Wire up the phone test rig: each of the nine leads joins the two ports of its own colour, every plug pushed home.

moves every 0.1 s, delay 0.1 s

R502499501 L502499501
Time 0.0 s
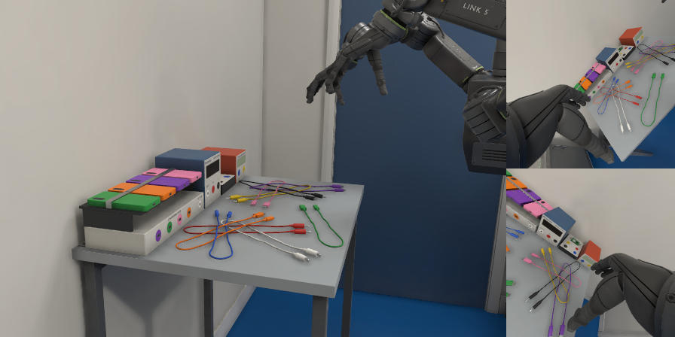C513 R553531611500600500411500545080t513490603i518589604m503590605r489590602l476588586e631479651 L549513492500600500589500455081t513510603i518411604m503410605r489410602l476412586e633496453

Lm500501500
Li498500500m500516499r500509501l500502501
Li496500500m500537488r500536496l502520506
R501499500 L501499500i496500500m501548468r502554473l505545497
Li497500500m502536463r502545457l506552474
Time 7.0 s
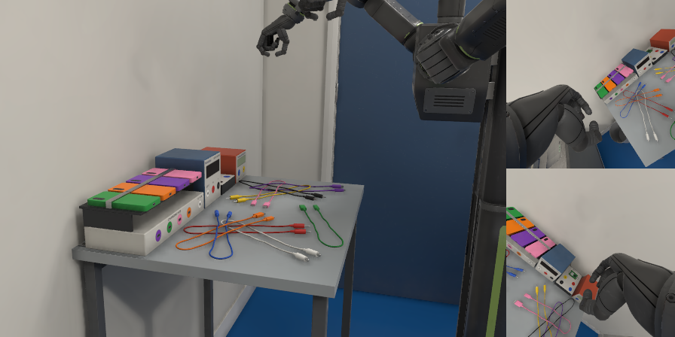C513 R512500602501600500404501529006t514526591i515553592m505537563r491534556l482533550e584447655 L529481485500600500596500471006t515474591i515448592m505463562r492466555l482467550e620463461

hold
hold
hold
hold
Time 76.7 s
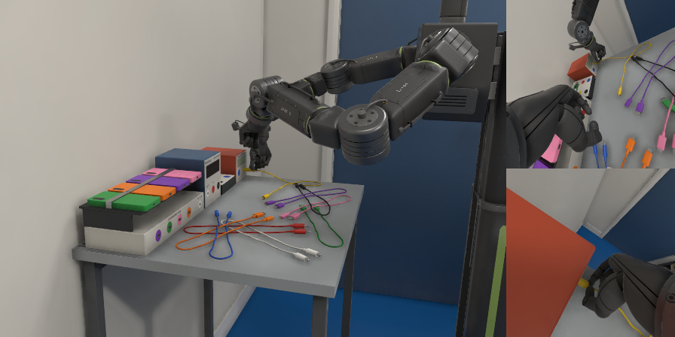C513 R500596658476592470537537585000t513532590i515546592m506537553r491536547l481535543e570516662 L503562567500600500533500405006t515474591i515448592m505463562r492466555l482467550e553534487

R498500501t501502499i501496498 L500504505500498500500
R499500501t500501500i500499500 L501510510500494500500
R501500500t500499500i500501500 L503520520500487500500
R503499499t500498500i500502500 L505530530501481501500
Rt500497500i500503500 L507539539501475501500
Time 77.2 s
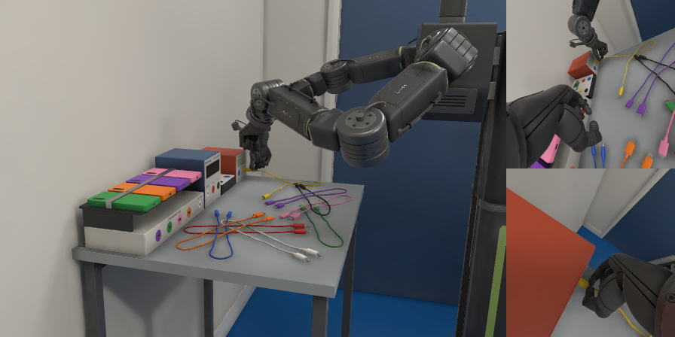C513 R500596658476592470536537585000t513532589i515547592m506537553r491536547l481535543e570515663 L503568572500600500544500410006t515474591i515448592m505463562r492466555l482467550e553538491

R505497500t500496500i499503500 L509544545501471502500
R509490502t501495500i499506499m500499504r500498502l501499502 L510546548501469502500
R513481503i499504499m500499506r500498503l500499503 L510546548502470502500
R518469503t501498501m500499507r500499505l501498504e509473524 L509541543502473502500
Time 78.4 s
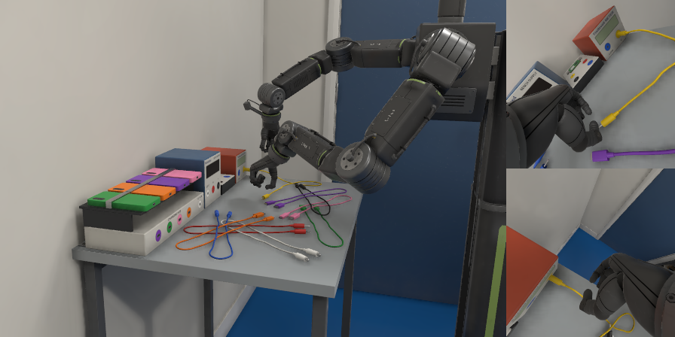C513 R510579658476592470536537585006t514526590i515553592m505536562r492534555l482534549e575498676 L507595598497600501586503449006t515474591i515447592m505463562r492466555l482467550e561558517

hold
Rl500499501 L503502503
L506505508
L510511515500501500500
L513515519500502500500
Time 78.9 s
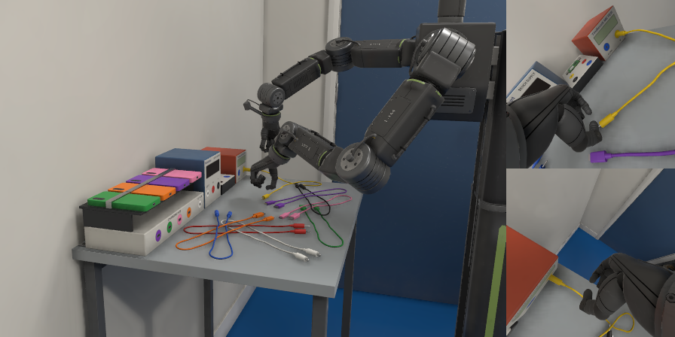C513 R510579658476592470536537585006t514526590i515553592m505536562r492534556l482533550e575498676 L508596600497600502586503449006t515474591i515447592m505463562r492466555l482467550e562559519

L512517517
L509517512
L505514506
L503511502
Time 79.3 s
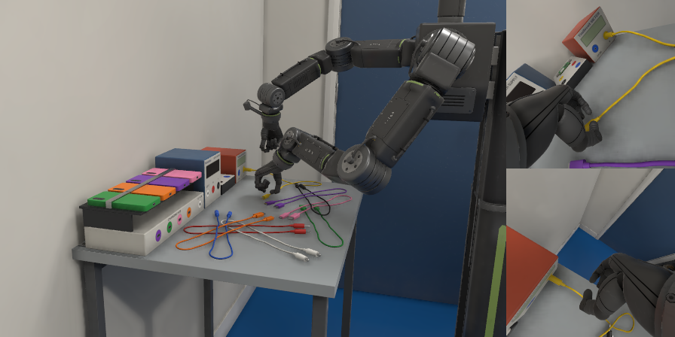C513 R510579658476592470536537585006t514526590i515553592m505536562r492534556l482533550e575498676 L512601606497600501585503448006t515474591i515447592m505463562r492466555l482467550e564561523

hold
hold
hold
Lt500497500i500503500
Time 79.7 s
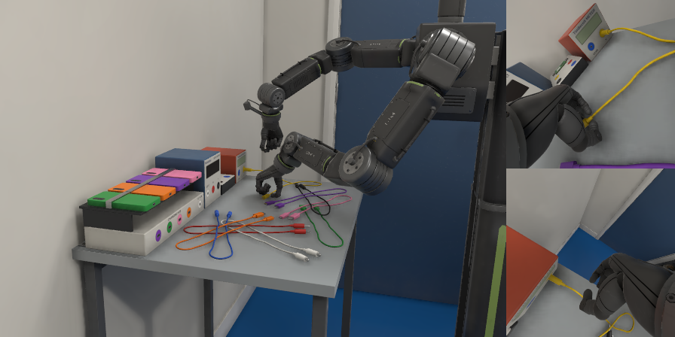C513 R510579658476592470536537585006t514526590i515553592m505536562r492534556l482533550e575498676 L512603606497600502585503448006t515474590i515447592m505463562r492466555l482467550e564561523

Lt500494500i501505500
Lt500495500
Li500505500
Lt500498500i500505500
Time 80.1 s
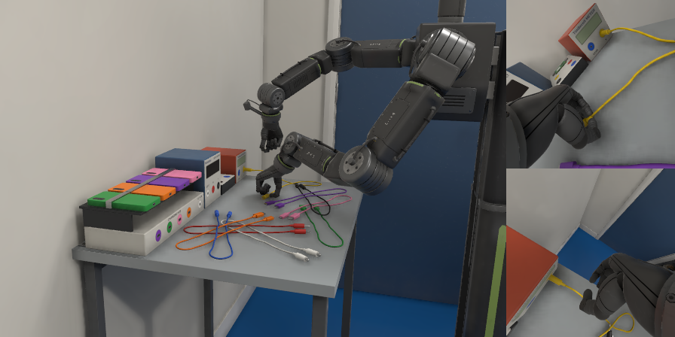C513 R510579658476592470536537585006t514526590i515553592m505536562r492534556l482533550e575498676 L512603606497600502585503448000t514469590i516452591m505463562r492466555l482467550e564561524

Lt500498500
Lt500500499i500502499
Lt501496498i501504498m500500498r500500498l500500498
Lm500500497l501500498
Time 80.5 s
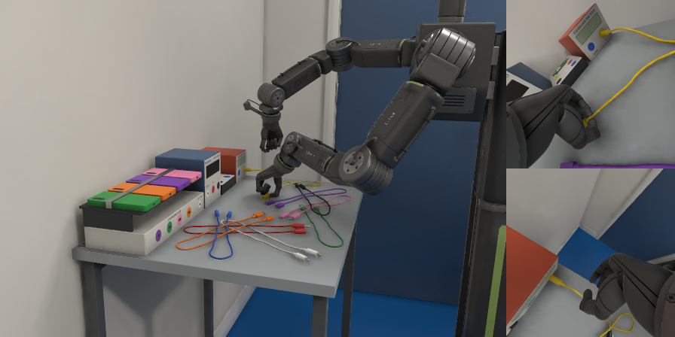C513 R510579658476592470536537585006t514526590i515553592m505536562r492534556l482533550e575498676 L512604606497600502585503448000t515469590i516454591m505463561r492466555l482467549e564561524

Li501504498r500500497
Lm500500497l501500498
Lr500500498
Lm500500497r500500498l500500498
hold
Lm500500497r500500498l500500498
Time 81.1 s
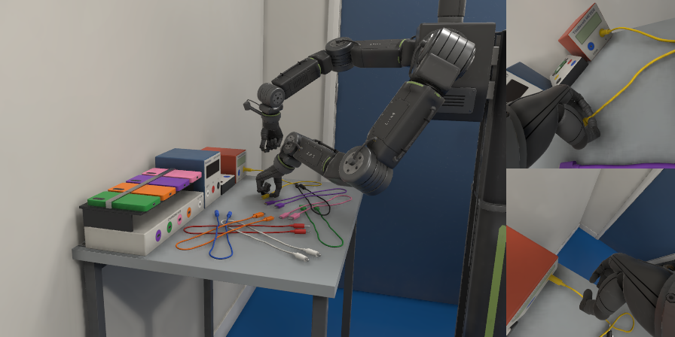C513 R510579658476592470536537585006t514526590i515553592m505536562r492534556l482533550e575498676 L512604606497600502585503448000t515469590i516454591m505463556r492467551l482467546e564561523

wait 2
L501497500
L501493500
L501484500500501500500m500499499r500499499l500499499
L501473500500502500500
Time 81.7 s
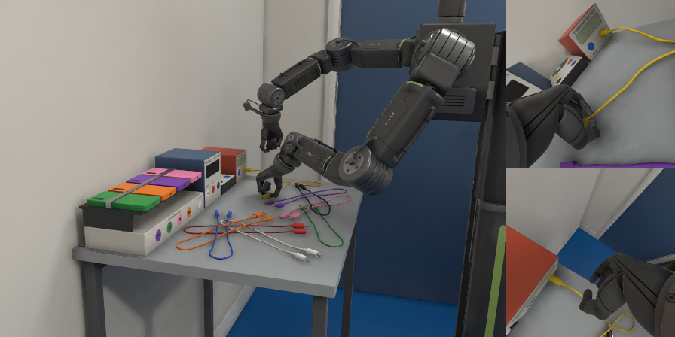C513 R510579658476592470536537585006t514526590i515553592m505536562r492534556l482533550e575498676 L512602606497600502585503447000t515469590i516454591m505463554r492467550l482467545e564561523

L500468499500506500500
L499469500501512500500
L499477500500519500500r499499499l500499500
L498486501500526500500
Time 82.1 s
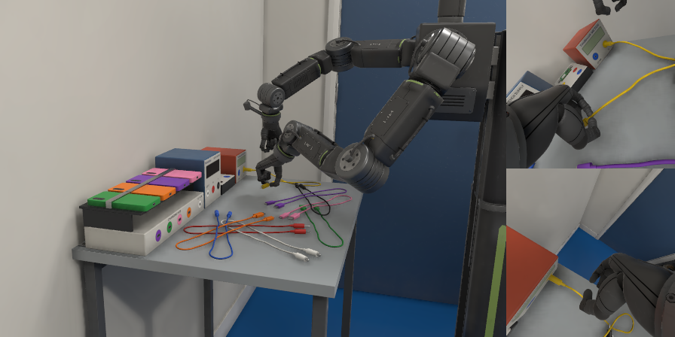C513 R510579658476592470536537585006t514526590i515553592m505536562r492534556l482533550e575498676 L512593606497600502580503440000t515469590i516454591m505462554r492466549l482466544e560558521

L498494501500532500500
L497499502501536500500
L498501502501537500500
L497502501501538500500
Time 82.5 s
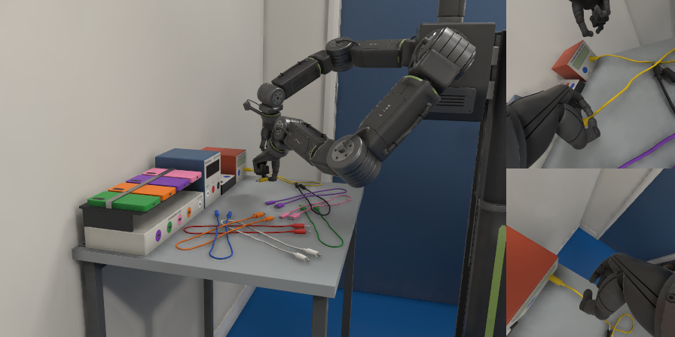C513 R510579658476592470536537585006t514526590i515553592m505536562r492534556l482533550e575498676 L511591607498600502548503413000t515469590i516454591m505462554r491465548l482465544e554552517

L497503501501536500500
L497504501501534500500
L498508502501529500500
L499512502501523500500
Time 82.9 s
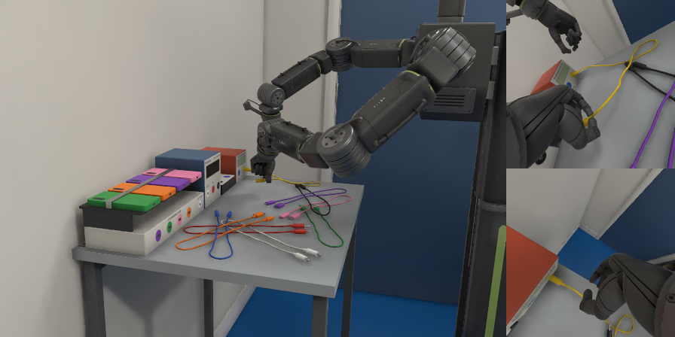C513 R510579658476592470536537585006t514526590i515553592m505536562r492534556l482533550e575498676 L510593607500600503511503401000t515469590i516454591m505462554r491465548l482465544e548547519

L500518501500516500500
L501523500
L501523499
L501520499
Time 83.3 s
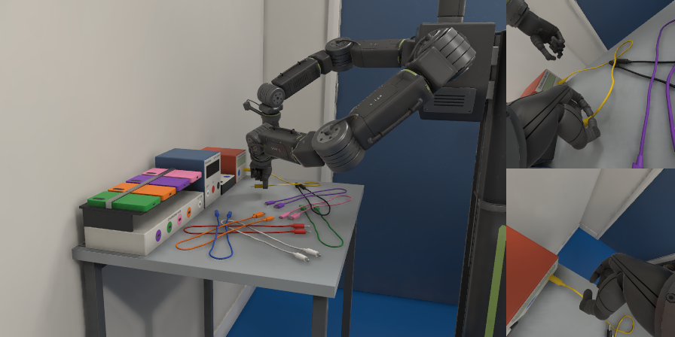C513 R510579658476592470536537585006t514526590i515553592m505536562r492534556l482533550e575498676 L509599608500600503497503400000t515469590i516454591m505462554r491465548l482465544e548547523

L501513499
L501507499
hold
hold
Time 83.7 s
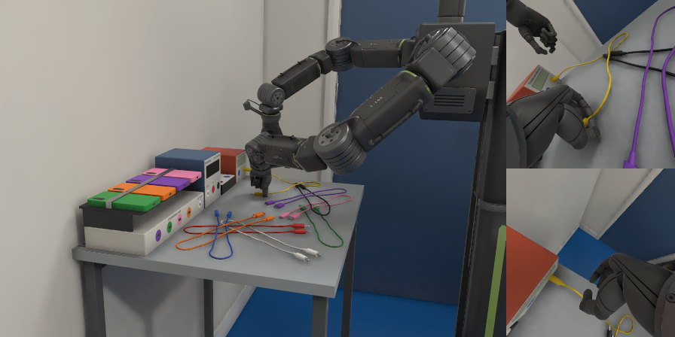C513 R510579658476592470536537585006t514526590i515553592m505536562r492534556l482533550e575498676 L510603608500600503496503400000t515469590i516454591m505462554r491465548l482465544e549548524

hold
Lt500497499i500503499m500500501
Lt500501500i500499500m500501504r500500502l500500501
Lt500504500i499494500m500500505r500501503l501501504
Lt500505500i499493500m500501507r500501506l500501503
Lt500505500i499493500m500500505
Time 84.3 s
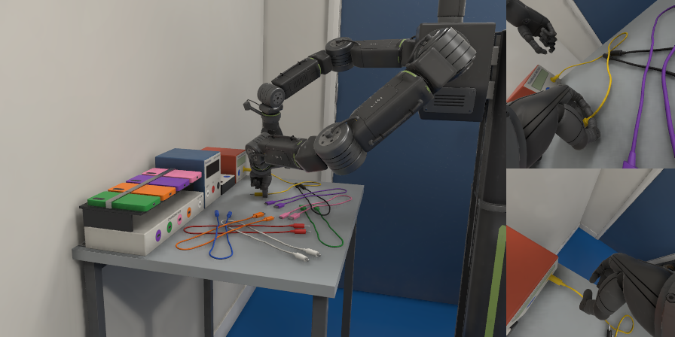C513 R510579658476592470536537585006t514526590i515553592m505536562r492534556l482533550e575498676 L509604608500600503497503400002t515471590i515450591m505463559r491466552l482466547e549548524

Li499497501m500501503r500500504l500500501
Lt500503501m500500502l500500501
Lm500500501l500500501
Lt500500501l500500501
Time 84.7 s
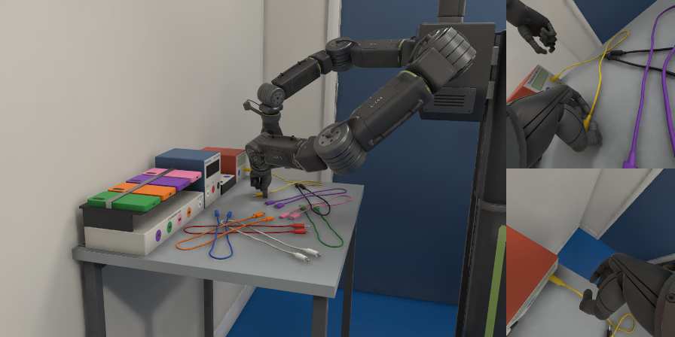C513 R510579658476592470536537585006t514526590i515553592m505536562r492534556l482533550e575498676 L510603608500600503497503400007t515475590i515447592m505464562r491466555l481466548e549548524

hold
L501498500l501500501
L501496500
L501488499
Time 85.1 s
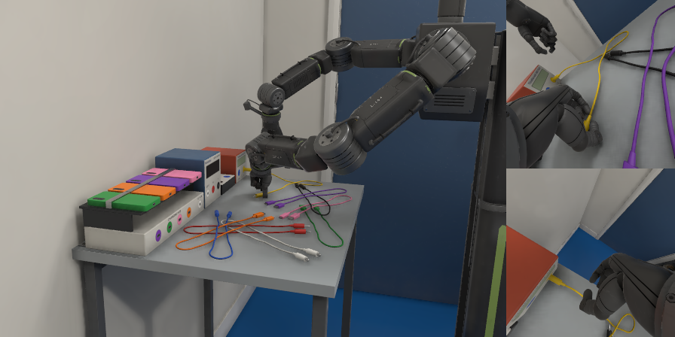C513 R510579658476592470536537585006t514526590i515553592m505536562r492534556l482533550e575498676 L510603608500600503497503400007t515475591i515447592m505464562r491466556l482466549e549548524

L501476499
L501469498l500501501
L501468499
L501475499
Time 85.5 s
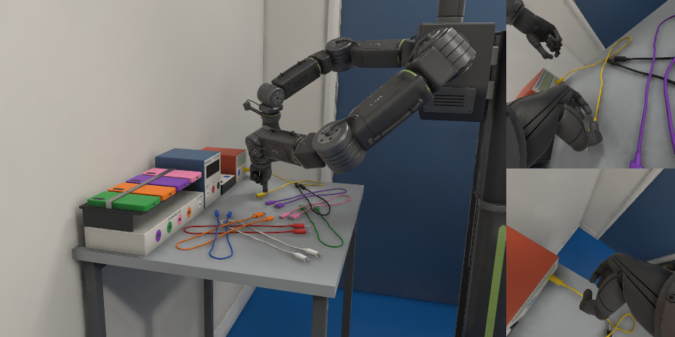C513 R510579658476592470536537585006t514526590i515553592m505536562r492534556l482533550e575498676 L509596607500600503497503400007t515474591i515447592m505464562r491466556l482467550e547546521

hold
hold
hold
hold
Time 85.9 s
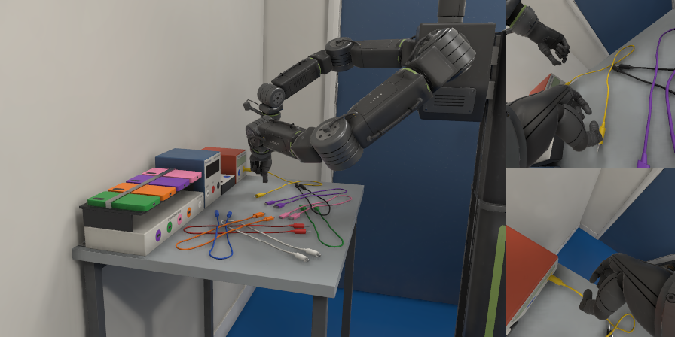C513 R510579658476592470536537585006t514526590i515553592m505536562r492534556l482533550e575498676 L509591607500600503497503400007t515474591i515447592m505464562r491466556l482467550e547545521

R501499498500497499500 L500498497502498501500
R501500497500492499500 L498497494504494503500
R500501495501484497500 L495496486507488506500e507504476
R500501493501477496500 L491494480510482508500
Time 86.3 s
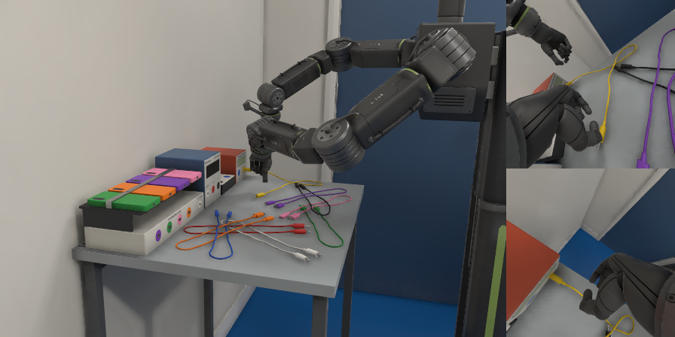C513 R510580657482593468527536589006t514526590i515553592m505536562r492534556l482533550e575498676 L508590605495600508505508400007t515474591i515447592m505464562r491466556l482467550e548546517

R499501490502470495500 L489493474513477511500
R498501487503467494500 L487492471515474512500
R498501485504465494500 L487491470516473514500
R498500484504464495500e493497490 L487491470516472514500
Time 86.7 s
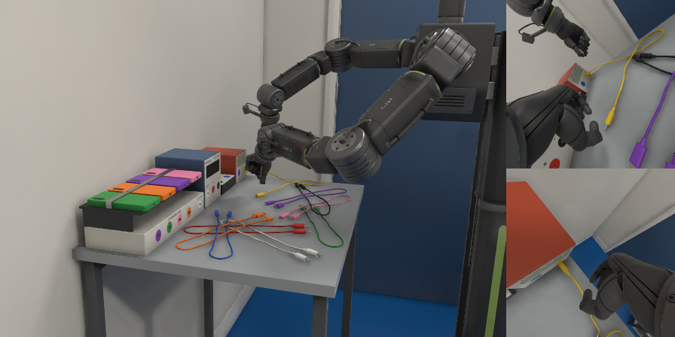C513 R510580652501595468494532594006t514526590i515553592m505536562r492534556l482533550e574498674 L503588596478595521531527409007t515474591i515447592m505464562r491466556l482467550e556550503

R499500483505464495500e493496489 L487491471515472516500
R499499482505464496500e492496489 L486492472513472517500
R499500482506464496500e493498490 L486492472511471519500
R499499481506464496500e494497490 L486493471509471520500
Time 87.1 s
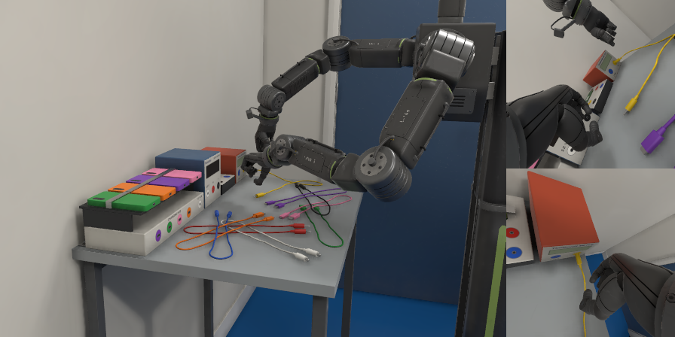C513 R509581647516596476461528588006t514526590i515553592m505536562r492534556l482533550e571497670 L498585588456587524549546425007t515474591i515447592m505464562r491466556l482467550e572560500

R499499481506464496500e494497490 L486493471507470520500
R500499480506463496500e494497490 L486494471506470520500
R500500481506464497500e495496491 L488496474504473518500
R500500480506464498500 L491498477503477515500
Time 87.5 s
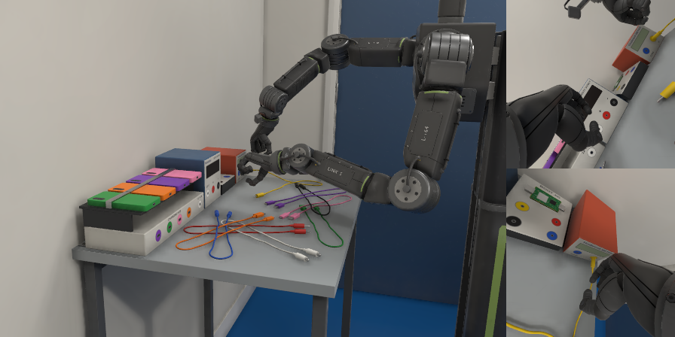C513 R509581641527596492429525566006t514526590i515553592m505536562r492534556l482533550e569495667 L492581579432572513557563448007t515474591i515447592m505464562r491466556l482467550e593572515

R500499480506464500500 L494499483502483511500
R501499480506464501500 L496500489502488508500
R501500480507464502500
R501500480507464502500e500502500 L500500498500496502500
